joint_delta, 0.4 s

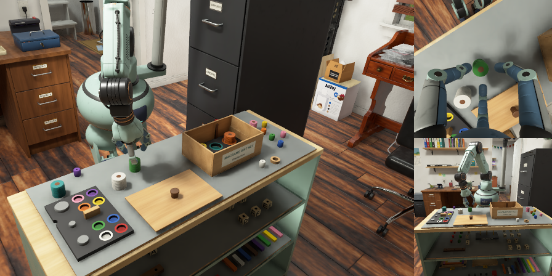R joints 25 33 101 15 53 -70, 403 -155 881, -16 23 -96, 82 57 0, 49, tips 0 -32 147, 28 16 147, -28 16 147. Torso joints 267. Base. Camera 1259 -538 1506, -67 53 -52, 59 81 6

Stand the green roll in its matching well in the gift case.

R499528506507468490501t500500500i500500500m500500500 B500500500
